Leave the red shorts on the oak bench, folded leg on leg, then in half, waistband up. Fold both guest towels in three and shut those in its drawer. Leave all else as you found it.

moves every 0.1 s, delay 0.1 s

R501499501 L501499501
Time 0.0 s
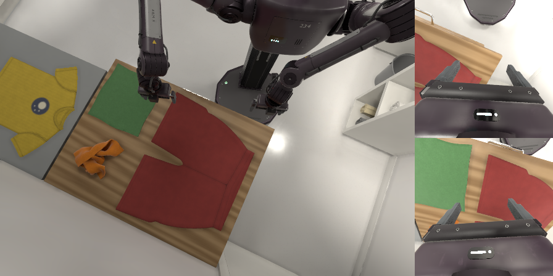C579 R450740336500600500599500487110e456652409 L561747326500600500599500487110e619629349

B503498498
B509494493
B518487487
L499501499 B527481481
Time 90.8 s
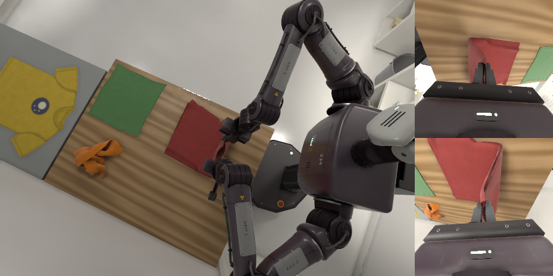C579 R517741294469595490588524459007e568652365 L503741264480597515412476541005e526668182

R514499495 L515499495 B514497501
R514500495 L513500495 B513497501
R514500494 L513499494 B513497501
R514499494 L514499495500501500500 B513497501
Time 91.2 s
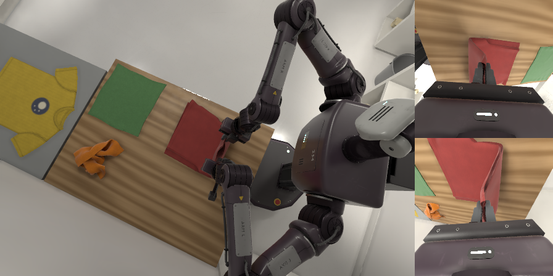C579 R517741294469595490588524460007e560651367 L503741264480597515412476541005e521669182

R513499495500501500500 L513499495 B513497501
R512499495 L512499495 B512497501
R511499495 L511499496 B511497501
R512500496 L511499496 B511497501
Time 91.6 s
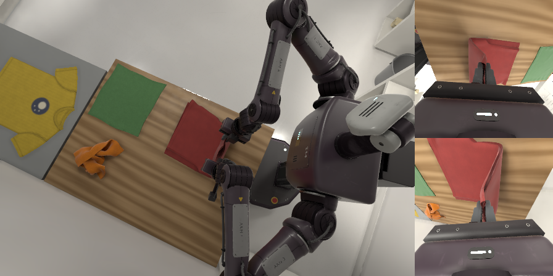C579 R517741294469595490588524459007e556650368 L503741264480597515412476541005e519669181

R511499497 L511499496 B510498501
R510499497 L510500497 B510498501
R509499496e499496496 L509500497e503498497 B509498501
R508500496 L509499497 B508498501
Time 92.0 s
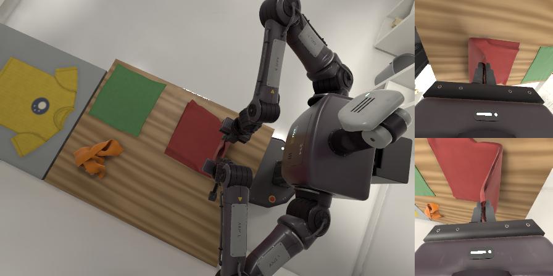C579 R517741294469595490588524459007e551650369 L503741264480597515412476541005e516670182

R509500497 L509499497 B507498500
R509499498 L508499497 B507498500
R507499499 L507499498 B506498500
R505499499 L506499499 B505499501
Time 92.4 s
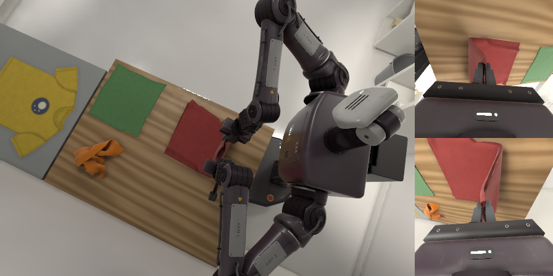C579 R517741294469595490588524459007e548648369 L503741264480597515412476541005e515669182

R505499498 L505499499 B505499501
R505499498 L504499498 B504499500
R504500499 L504499499 B503499500
R504500500 L504499500 B502500500
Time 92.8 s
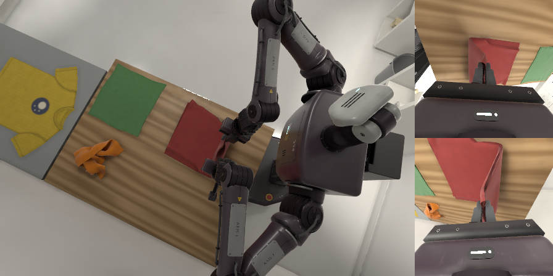C579 R517741294469595490588524459007e545648370 L503741264480597515412476541005e513669182

R504499500 L503499500 B502500500
hold
R501499500
hold
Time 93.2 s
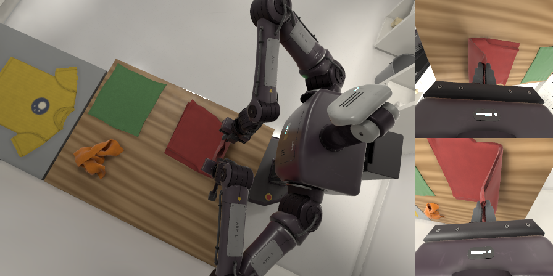C579 R517741294469595490588524459007e545648370 L503741264480597515412476541005e513669182

hold
hold
R496500503500500499500 L497500503499500499500
R491502506499500497500 L491502506499500497500e496494508
R485504509498501495500 L485504508498500495500e494491512
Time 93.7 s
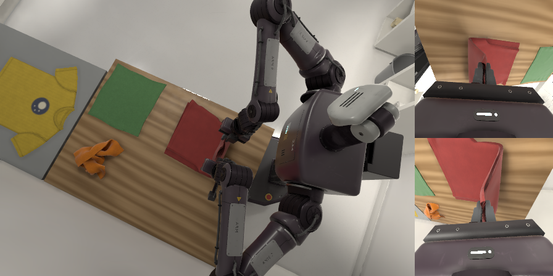C579 R516741295470595490588524460007e545648370 L502741264481597514412477541005e512669183

R481505511498501494500 L481505510497500495500e492489516
R480507511498500494500 L481507511497500495500e491488519
R482508510498500494500 L482508510498500495500e492489520
R483510509498500495500 L483509509498501495500e492490521
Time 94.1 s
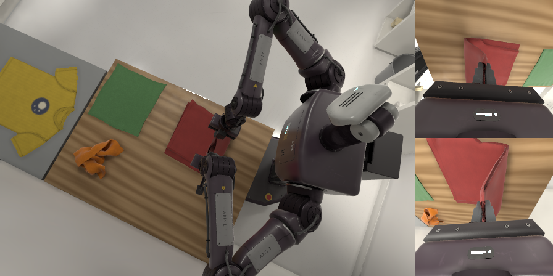C579 R508744299478597487590515458007e545653374 L494744268489599511410485541005e509664189

R484512509498501495500 L483511508498501494500e490496522
R484514509499501494500 L484514509497500494500
R483515509499500494500 L484516509497499495500
R484516508498500495500 L484516508498500495500
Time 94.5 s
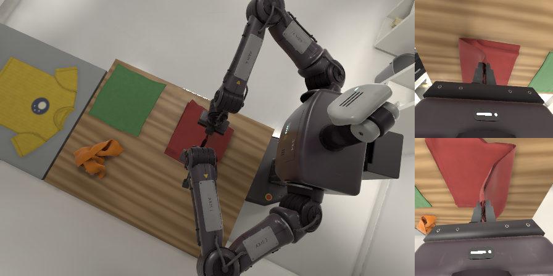C579 R500750303487598485590506457007e542657375 L486750272498600507410495543005e505662198

R485516508498500495500 L485516507498500495500
R486517508499500495500 L486517508498500496500
R485517508499500495500 L485517508498500496500
R484516508499500495500 L485516508498500495500
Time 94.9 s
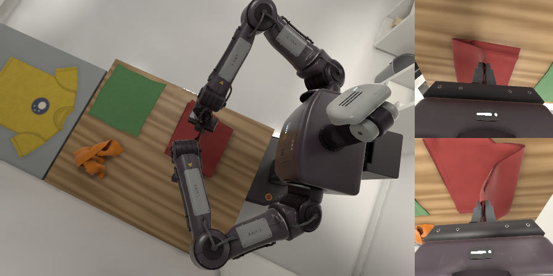C579 R491758307496598482590496458007e538664373 L477758276506600503410504542005e500667210

R484516508499500496500 L484515508498500496500
R485516509499500496500 L484516508498500496500
R485515509499500496500 L485516508498500496500
R485516508499500496500e490510485 L485515509498500497500
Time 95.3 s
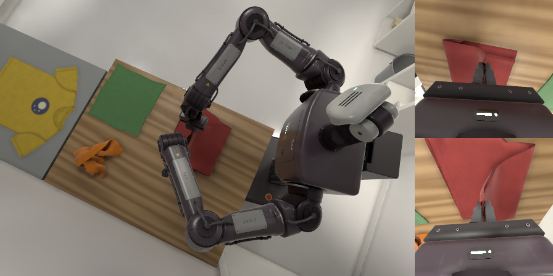C579 R485765310503598481590489458007e535668371 L471765280513599500410511542005e497670219

R485516508499500496500 L485516508498500497500
R485516508499500497500 L485517507498500497500
R485516509499500497500 L485516508498500497500
R485516509500500496500 L485516508498500496500
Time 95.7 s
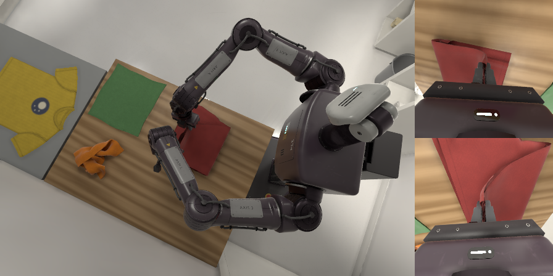C579 R477773313509597479589483458007e531673365 L463773283518598497411518542005e496676231

R485516509500500496500 L486516508498500496500
R486514507500499496500 L487514507499500497500
R489512506500499497500 L489512506499500498500e512522542
R492508505500500498500 L493509503499499499500e512520533
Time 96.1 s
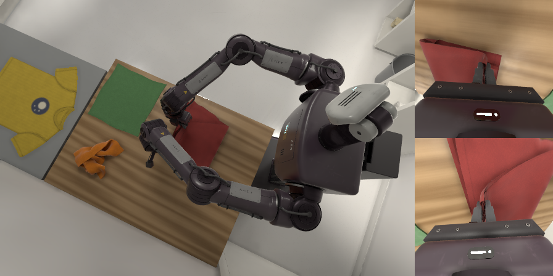C579 R469781318516596478588476459007e526681353 L455781287525597495412525541005e499687253

R496505504 L496504503499500500500e510518526
R499502502 L499501501
L502500499500500500500
R501499500 L503499498
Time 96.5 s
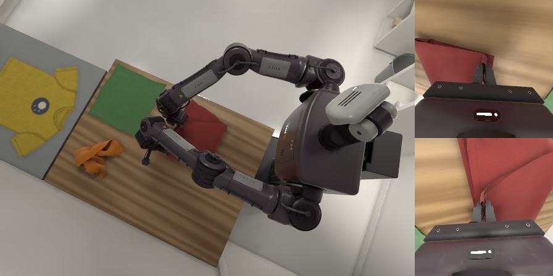C579 R467783319518596478588474459007e525683351 L453783289525597493412526541005e501690259

hold
hold
hold
L504499498
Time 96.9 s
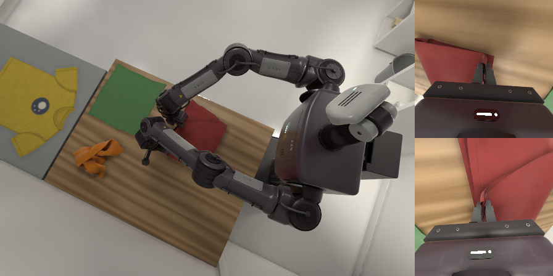C579 R467783319518596478588475459007e525683351 L453783289525596494412526541005e501690259

L505499497
hold
L504499497
hold
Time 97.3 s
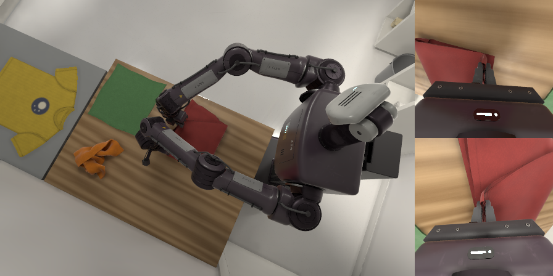C579 R467783319518596478588475459007e525683351 L453783289525597494412526541005e501690258

hold
R502499500501500501513 L503499498501500502515
R501498501502500504533 L503499498502500504535
R499497501503500507500 L501498498503500506500
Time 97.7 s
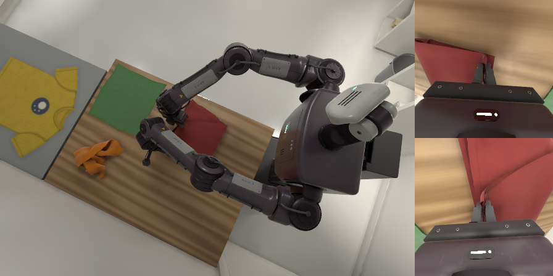C579 R467783319516596479588476459007e525683351 L453783289523597495412523541005e500689256

R497497502504500509540 L498497500504500509540
R495497503505500511539 L495496502505500511540
R494496504506500512536 L494495504505500512540
R493495503506500512500 L493495504506500513537
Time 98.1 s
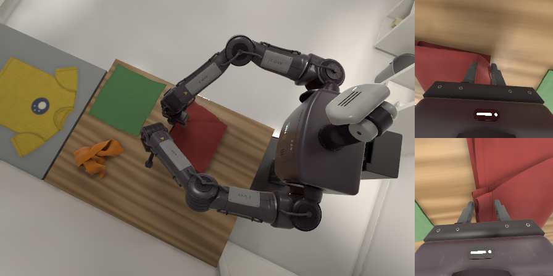C579 R465782320502599486590492458056e527680357 L451782289509600501410508542040e496684242

R492496504505500512500 L493496504506500512500
R493496504504500511500 L493496504505500510500
R495497503504500509500 L495496503504500509500
L498497502
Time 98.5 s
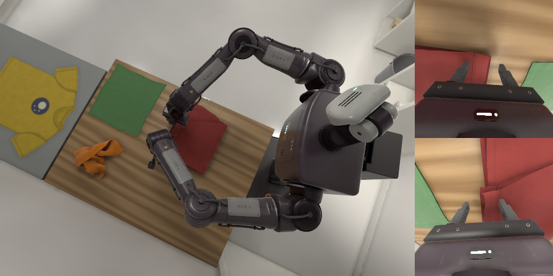C579 R461780322484598494590512458070e529676362 L447780291491599510410488542070e495681229

R500499501501500502500 L500499500501500502500
hold
hold
L502499500
hold
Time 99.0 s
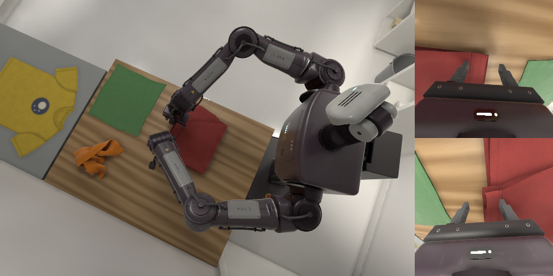C579 R460780322482598495590514458070e529676362 L447780291489599510410486542070e495681228

L501499501
hold
L501499501
hold
hold
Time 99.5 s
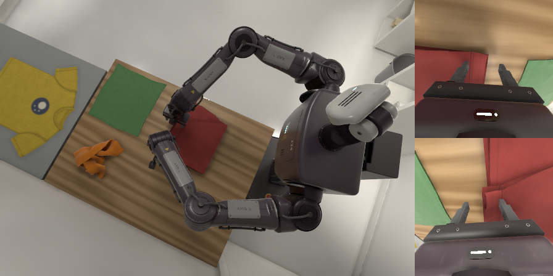C579 R460780322482598495590514458070e529676362 L447780292489599510410486542070e495681228

hold
R503489500500496500497e501491498 L502489498500503500497
R505477500501492500500 L503478497499507500500
R508468501503488501500 L506468496499510501500
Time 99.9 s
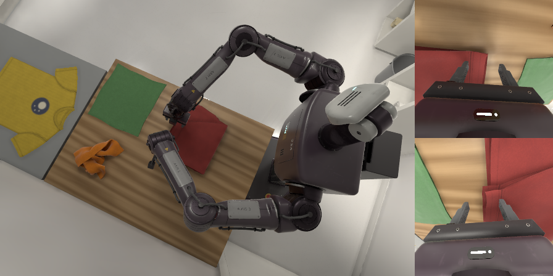C579 R461777322482598494591515462070e530674362 L446777291490599511412486545070e495680228

R511467501503485501500 L508466496499513502493
R512474502503483501500 L509474495498514502500
R513485503503483500489 L511485495498514501496
R514492503503483500500 L511491495498514501500
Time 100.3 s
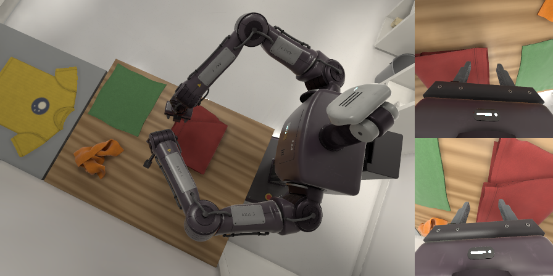C579 R465765322482598495597517485060e534664365 L450765289489599510423485562055e496672223

R514493503503483500500e505496507 L512492496498514501500
R515492502504483500497e506496508 L514493495498514501500
R517492503504483501495e506493506 L516492494498514501495
R519493503503483501500e507490505 L518493494498514501500
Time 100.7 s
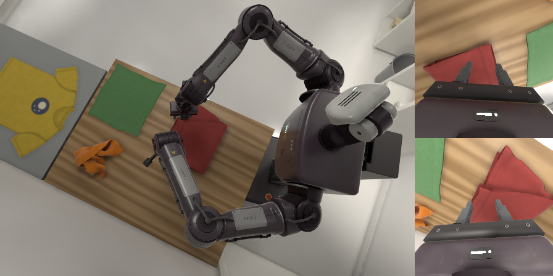C579 R471762324483598495598518512051e537660368 L455762287490599510438486577050e498668220

R520494503503482500497 L518493494498514502497
R520494503504482500500 L519495494498514502500
R520495503504483500500e507495506 L519495494498514501500
R522495504504483499500e507496508 L521495493497514501500e504491495
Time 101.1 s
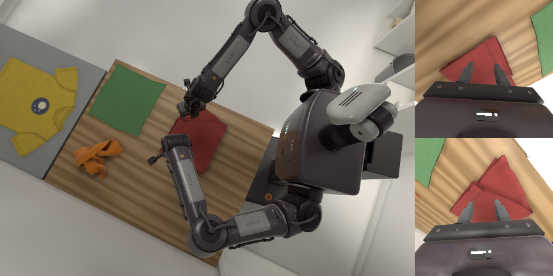C579 R479759325483599496591517539048e541655371 L463759285489599509457487589047e499664215

R523495504504483499496 L523495493497514501496e505490495
R524496504504483500500e508497509 L525496493498514501500
R525497504504482500500e508501512 L526496493498514501500
R526496504504482499500 L526496493497514502500
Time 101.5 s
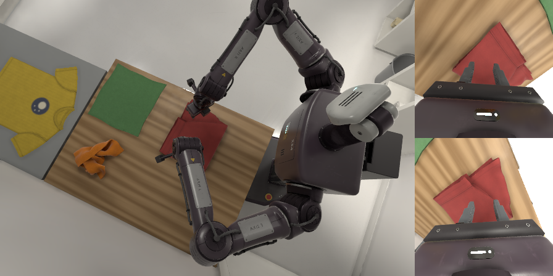C579 R489758327485599498577513562044e545653375 L473758281489599508478490597043e502660211

R527497504504483499497 L527498492497514502500
R528498505504483500500 L529498492497514501500
R529498504504482500500 L530498492497514501497
R531498504504482499500 L532498493497514501500
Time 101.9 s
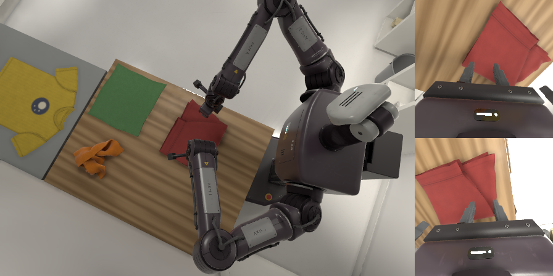C579 R501757329485599500557509582041e550650379 L485757278488599506499494600043e504657207

R531499505505483499500 L533498493497513501500e504493499
R529499505504484499500 L530498493497512502500e504492500
R526499504503487499500 L527499493498511501500
R520500503503490499500 L521500495498508500500
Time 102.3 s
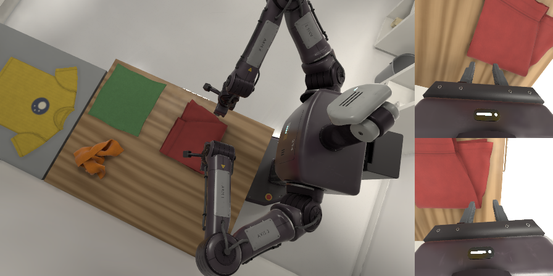C579 R514756331486599502535503594041e556647382 L498756275487599504519498598040e506654206

R513500502502493500500 L514500497498505501500
R507499501501496500500 L508500498499503500500
hold
hold
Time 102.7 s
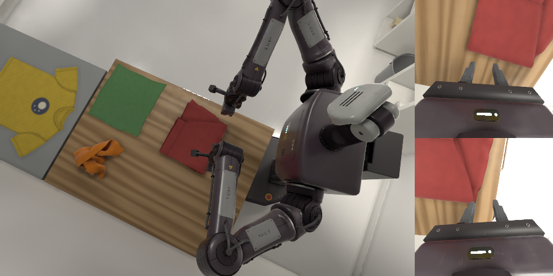C579 R519756332486599504526500597041e558646384 L503756274487599503526500597040e506654206

R501500499
hold
hold
hold
R501499499
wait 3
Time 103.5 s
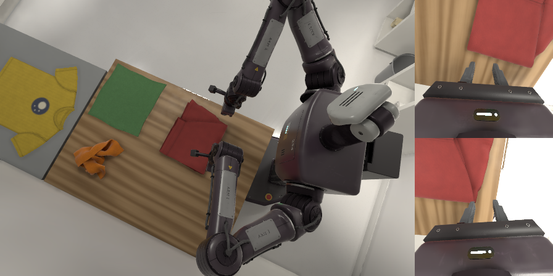C579 R519756331486599504526500597041e558646383 L503756273487599503526500597040e506654206

B500499501
R501500500 B501496503
B503492506
L501499501 B504488510
B505483514
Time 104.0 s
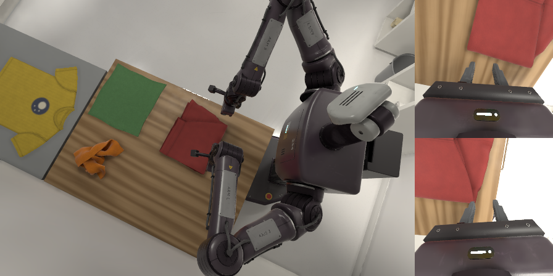C579 R518756332486599504525500597041e557646385 L503756274487599503525500597040e507654207

B506479517
B508476520
B509472523
B510468527
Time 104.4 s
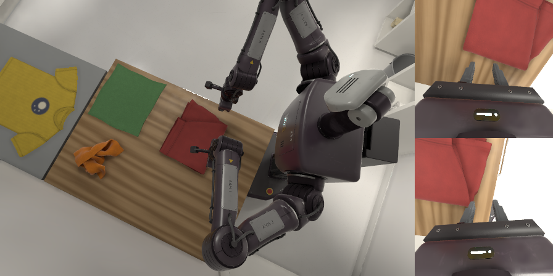C579 R515756337486599503520500598041e551646391 L503756278487599503520500598040e510654211

B511464530
B513461532
B514458535
B515454538
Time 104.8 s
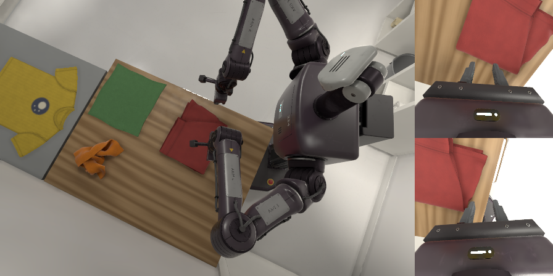C579 R509756345486599502511500599041e540646403 L502756286486599502511500599040e516654220

B516451540
B517449543
B518446545
B519443547
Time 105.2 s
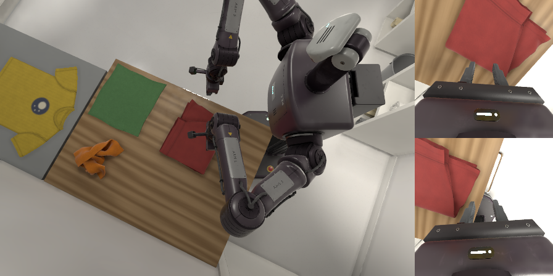C579 R498756357486599500497500600041e518646420 L500756297486599500497500600040e523654235

B520441549
B521440550
B522438552
B522436553
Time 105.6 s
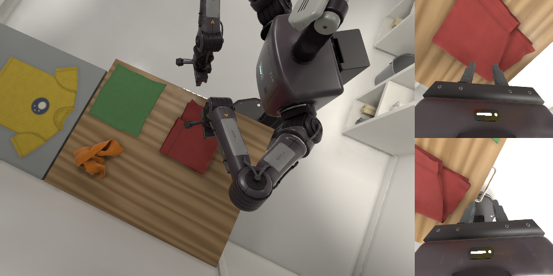C579 R486756367486599498484500599041e500646431 L496756308487599498484500599040e527654248

B522435554
B523434555
B523433556
B523433556
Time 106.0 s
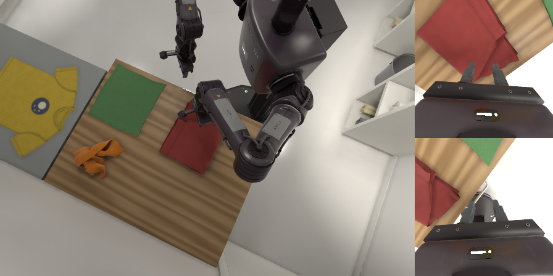C579 R467756378487599495466500594041e465646444 L488756322487599495466500594040e530654271

B524432557
B524432557
B524432557
B523433556
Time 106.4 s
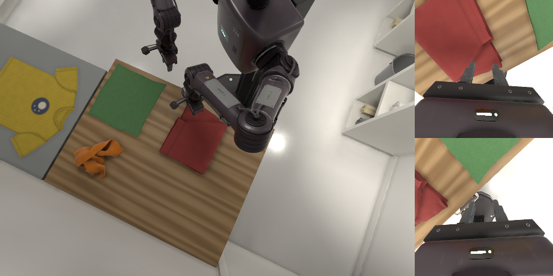C579 R450756384488599493452500587041e442646449 L480756332488599493452500587040e529654285

B523434555
B523435554
B522436553
B521438552
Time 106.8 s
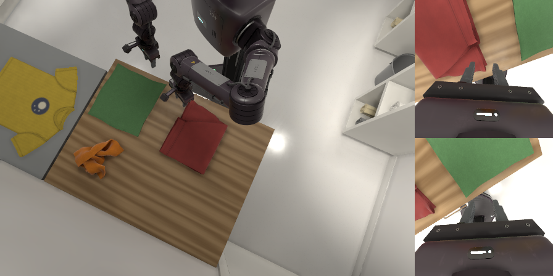C579 R431756388489599491437500578041e412646450 L469756341490599491437500578040e525654304

B521439551
B520441549
B519443548
B519446546
